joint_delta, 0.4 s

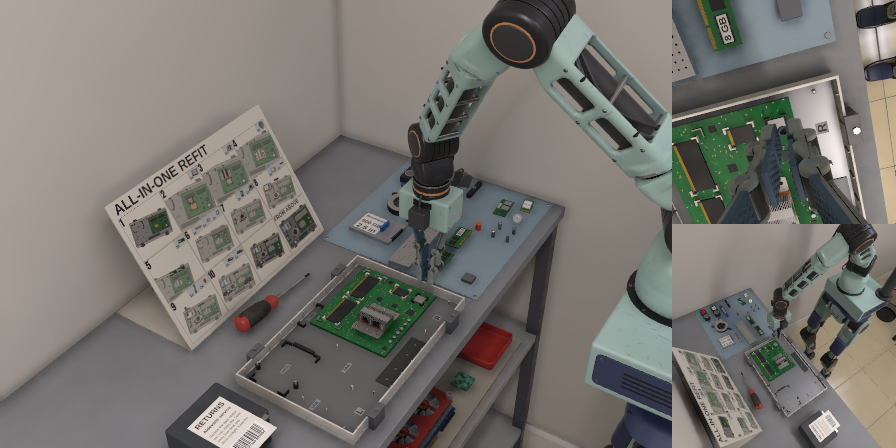R joints -23 41 -30 117 38 32 54, 459 -19 84, 0 -1 -100, -100 -3 0, 8. Torso joints 442. Base. Camera -115 1019 1077, 48 -64 -60, -81 -58 -3

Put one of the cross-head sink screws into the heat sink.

R372526483456513532619492 B500500500
